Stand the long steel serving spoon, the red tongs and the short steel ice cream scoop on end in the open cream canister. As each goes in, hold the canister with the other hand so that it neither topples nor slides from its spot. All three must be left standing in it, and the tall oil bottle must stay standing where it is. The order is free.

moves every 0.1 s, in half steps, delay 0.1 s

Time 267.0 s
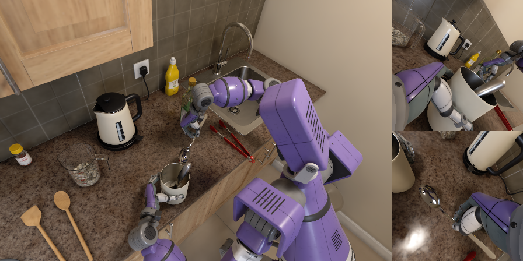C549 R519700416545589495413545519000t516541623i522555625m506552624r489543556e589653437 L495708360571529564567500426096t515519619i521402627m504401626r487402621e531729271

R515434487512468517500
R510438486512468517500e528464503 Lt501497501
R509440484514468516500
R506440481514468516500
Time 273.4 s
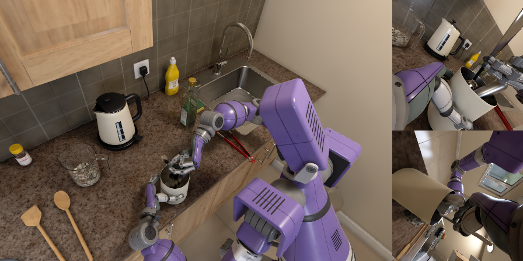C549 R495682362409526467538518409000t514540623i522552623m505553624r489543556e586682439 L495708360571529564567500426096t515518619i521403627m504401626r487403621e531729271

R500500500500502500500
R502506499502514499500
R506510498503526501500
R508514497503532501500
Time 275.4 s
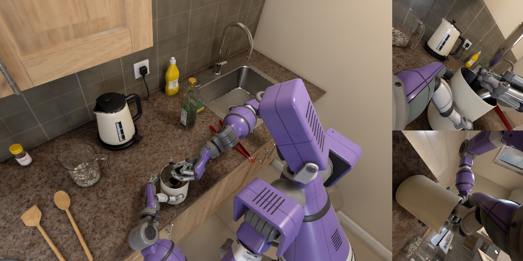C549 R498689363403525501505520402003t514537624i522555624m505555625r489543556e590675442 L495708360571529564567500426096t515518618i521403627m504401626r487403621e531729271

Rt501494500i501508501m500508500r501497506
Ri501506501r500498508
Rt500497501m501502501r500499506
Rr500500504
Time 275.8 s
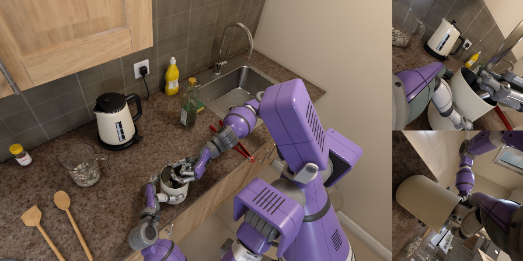C549 R498689363403525501505520402019t515531624i523564625m505564625r490540563e590675442 L495708360571529564567500426096t515518618i521403627m504401626r487403621e531729271

hold
Rt501500500
hold
Rt500499500i500501501m500501500
R504494499t500493500i500507500m500507499
R508488497t500488500i500512500m500513499
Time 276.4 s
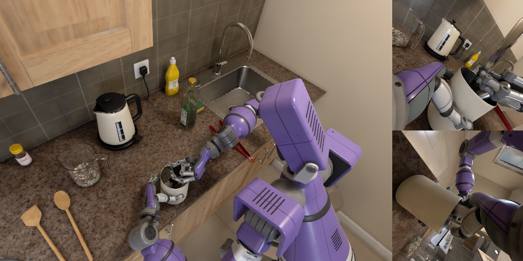C549 R498689363403525501505520402021t515529624i524565626m506565626r490540566e590675442 L495708360571529564567500426096t515518618i521403627m504401626r487403621e531729271

R515476495t500483500i500516500m500516500
R523466492t500482500i500518500m500518500
R535462490t500481500i500518500m500518500
R546462493t500482500i500517500m500518500
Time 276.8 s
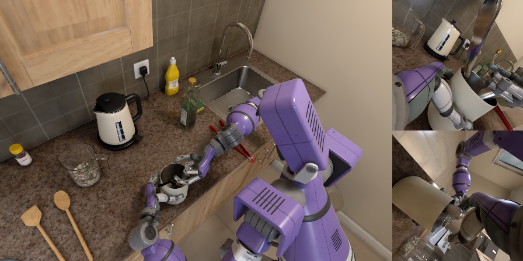C549 R502683361403525501505520402060t515510625i524584626m507584625r490540566e590672443 L495708360571529564567500426096t515518618i521403627m504401626r487403621e531729271

R557470500497504497500t500482499i500514500m500518500
R565480510496506493500t500487498i500510500m500513500
R562498521491510486500i500507499
R558510533485516480500i500504499
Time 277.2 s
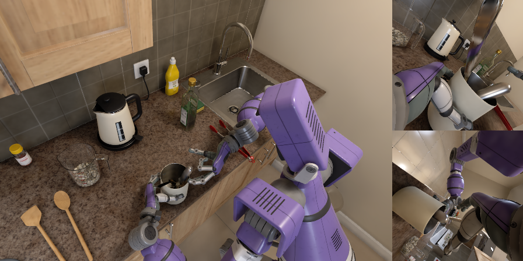C549 R514678363404528503502518402096t515489623i524603625m507605625r490540566e596669446 L495708360571529564567500426096t515518618i521403627m504401626r487403621e531729271

R551520540481520475500
R550524542480520473500
R548524543482520472500
R547524546482520472500
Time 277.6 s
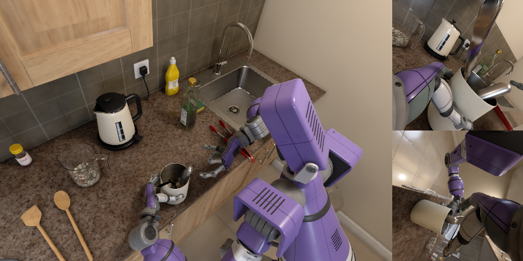C549 R524682370411544510492507401096t515488623i524606624m507606625r490540566e605671452 L495708360571529564567500426096t515518618i521403627m504401626r487403621e531729271

R547522546480520473500
R549524545480520473500
R549524545482520472500
R546524544482520472500
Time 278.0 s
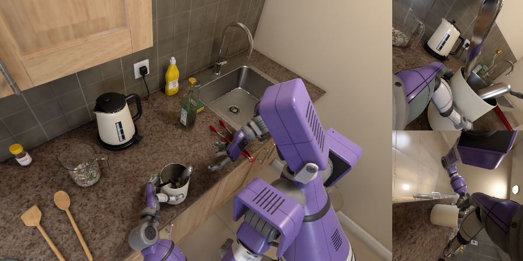C549 R536688381425564515476495403096t515488623i524606624m507606625r490540566e617672456 L495708360571529564567500426096t515518618i521403627m504401626r487403621e531729271

R545524546480522473500e562498509
R547524546480522473500
R547524546482520472500
R547524547482520472500
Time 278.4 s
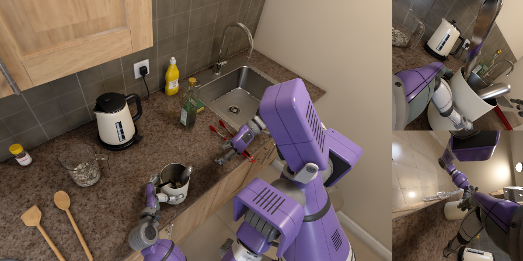C549 R547694391442580516460489409096t515488623i524606624m507606625r490540566e630673459 L495708360571529564567500426096t515518618i521403627m504401626r487403621e531729271

R546526548480520473500
R546526548480520473500
R546526548480520471500
R545524546482520472500
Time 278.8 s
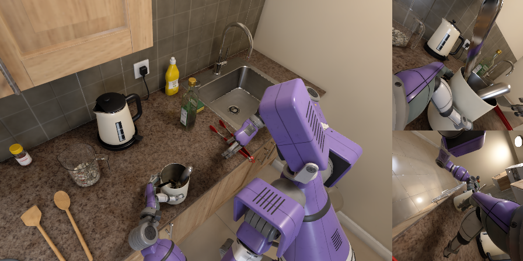C549 R557700401461591511445487418096t515488623i524606624m507606625r490540566e644675459 L495708360571529564567500426096t515518618i521403627m504401626r487403621e531729271

R547526547482520472500
R546526548482520472500
R545526546482520472500e549502488
R542524543484518476500e546496487
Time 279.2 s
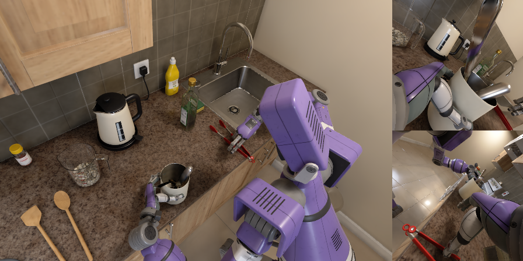C549 R567706411482598503431489429096t515488623i524606624m507606625r490540566e656677457 L495708360571529564567500426096t515518618i521403627m504401626r487403621e531729271

R532518534487514481500e535502490
R523512524491510486500e519504494
R510506511496506493500e509500497
R504502505
